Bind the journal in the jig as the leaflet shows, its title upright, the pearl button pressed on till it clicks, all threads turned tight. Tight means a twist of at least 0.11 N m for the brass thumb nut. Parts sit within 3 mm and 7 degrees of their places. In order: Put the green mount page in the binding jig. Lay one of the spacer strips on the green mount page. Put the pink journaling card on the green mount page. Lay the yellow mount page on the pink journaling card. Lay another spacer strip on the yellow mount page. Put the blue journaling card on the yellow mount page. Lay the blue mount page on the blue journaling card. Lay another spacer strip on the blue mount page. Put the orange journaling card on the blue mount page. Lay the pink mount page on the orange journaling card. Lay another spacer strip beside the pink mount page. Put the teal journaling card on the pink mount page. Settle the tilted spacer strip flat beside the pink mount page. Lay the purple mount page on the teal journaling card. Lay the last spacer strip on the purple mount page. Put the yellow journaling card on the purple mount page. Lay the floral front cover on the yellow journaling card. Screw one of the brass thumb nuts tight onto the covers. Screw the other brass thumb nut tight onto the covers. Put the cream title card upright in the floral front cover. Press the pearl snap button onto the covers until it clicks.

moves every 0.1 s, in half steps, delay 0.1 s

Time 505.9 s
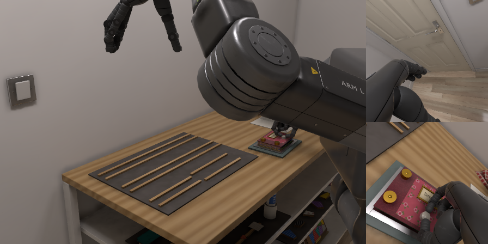C521 R601654609503600493420506560006t518532607i519560608m506545563r490543556l478541551e651611529 L482531424500600500600500492096t515512623i521394624m504394625r487393622l472396602e519528358

Rt500498500i500502500
Rt500497501i500503500
Rt500497500i500504500m500500501r500500501
Rt500497499i499505499m500499505r500498503l500499504
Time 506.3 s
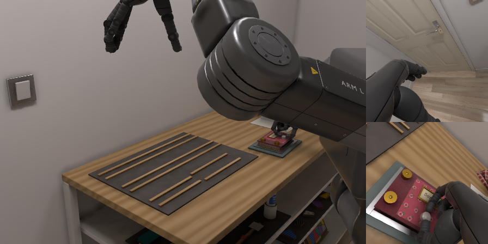C521 R601654609502600493420506560009t517530607i519563608m506545563r490543556l478541551e651611529 L482531424500600500600500492096t515512623i521394624m504394625r487393622l472396602e519528358

Rt500498499m500498507r500498506l500499503
Ri499502500m500498508r500499504l501498506
Rm500500506l501499504
Rm500501504r500500502l501499504
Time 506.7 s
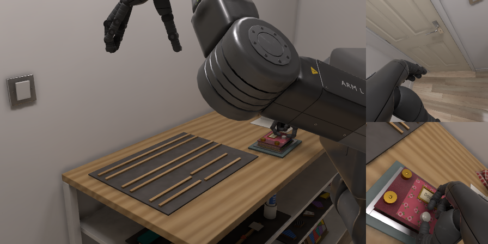C521 R601654609502600493420506560013t517527606i518567608m506543571r490541561l478539556e651611529 L482531424500600500600500492096t515512623i521394624m504394625r487393622l472396602e519528358

Rl500500502
Rm500500501r500500502
Rr500500502
Rr500500502
R498492499r500500502
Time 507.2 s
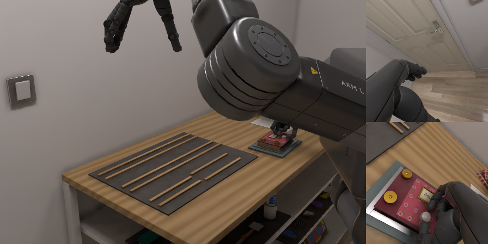C521 R601654609502600493420506560013t517527606i518567608m506544574r490541565l478539559e651611529 L482531424500600500600500492096t515512623i521394624m504394625r487393622l472396602e519528358

R498480499
R501460496t499494501i499505500
R507438492t497490501i498511500
R517422483t497487507i498515507
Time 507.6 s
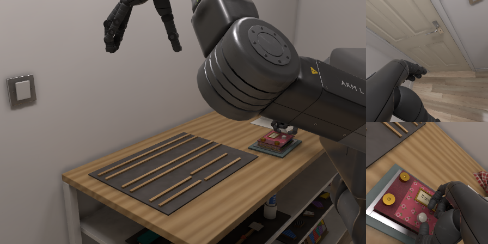C521 R602647608502600493420506560022t516522607i517572608m506544574r490541566l478539559e653609530 L482531424500600500600500492096t515512623i521394624m504394625r487393622l472396602e519528358

R529418473t498489508i499509507
R539422465i499507506
R539430465t500496503e516496482
R532444470e502508486
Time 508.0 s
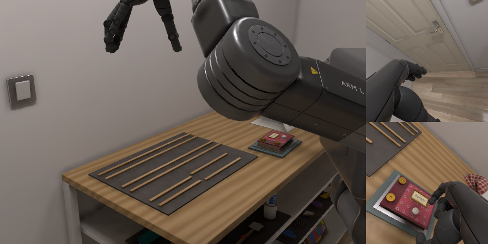C521 R609631602503600494420506560039t514510615i515584616m506544574r490541566l478539559e659605526 L482531424500600500600500492096t515512623i521394624m504394625r487393622l472396602e519528358

R521460479t501499500e499506492
R511476488
hold
hold
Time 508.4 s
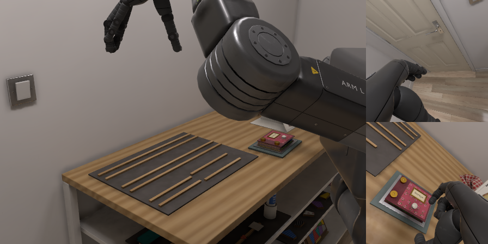C521 R612625599502600494420506560040t515509615i515585616m506544574r490541566l478539559e659605525 L482531424500600500600500492096t515512623i521394624m504394625r487393622l472396602e519528358

hold
R498498499
hold
hold
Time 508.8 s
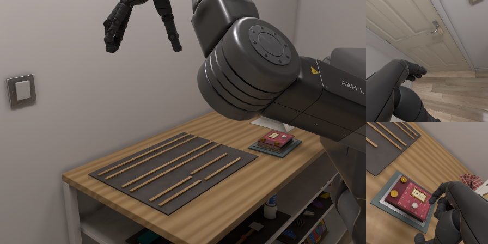C521 R613625599502600493420506560040t515509615i515585616m506544574r490541566l478539559e659605525 L482531424500600500600500492096t515512623i521394624m504394625r487393622l472396602e519528358

hold
hold
hold
hold
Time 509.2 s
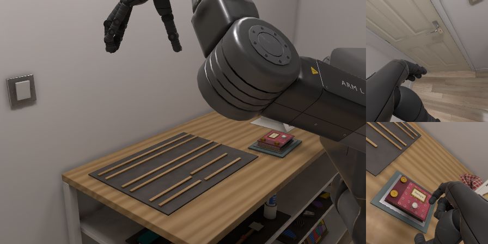C521 R613625599502600493420506560040t515509615i515585616m506544574r490541566l478539559e659605525 L482531424500600500600500492096t515512623i521394624m504394625r487393622l472396602e519528358

done
